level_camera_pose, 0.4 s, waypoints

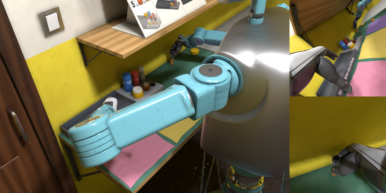R 91 748 1384, -59 81 -2, -6 -2 100, 17, tips 15 30 125, 21 61 126, 4 62 125. L -180 696 817, -3 93 37, 9 37 -92, 96, tips 15 12 123, 21 -106 124, 4 -106 125. Base. Camera 813, -5 60 80, 100 9 0
R523687596441581498494498600017t500500500i500500500m500500500 L455674454497593537509537408096t500500500i500500500m500500500 B500500500

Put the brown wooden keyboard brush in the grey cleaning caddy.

R521680591441581498494498600002t502513497i499490497m500497499
